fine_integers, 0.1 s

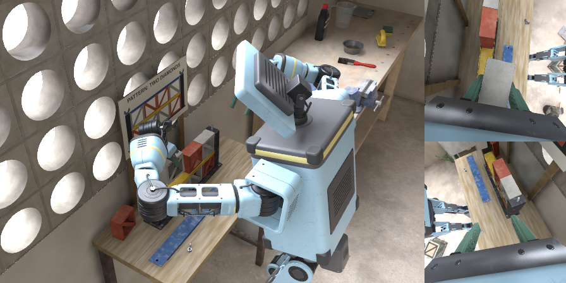R 399 -277 314, 11 56 -82, 98 -18 0, 68. L 469 133 286, -6 -40 -91, -99 11 2, 50. Base. Camera -373 1205 1453, 41 -67 -62, -85 -53 1
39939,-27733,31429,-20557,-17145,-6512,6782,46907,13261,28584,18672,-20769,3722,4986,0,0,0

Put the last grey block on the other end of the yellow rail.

39913,-27691,31493,-20558,-17151,-6527,6782,49163,13126,24108,19759,-20541,3587,3984,12,-20,0
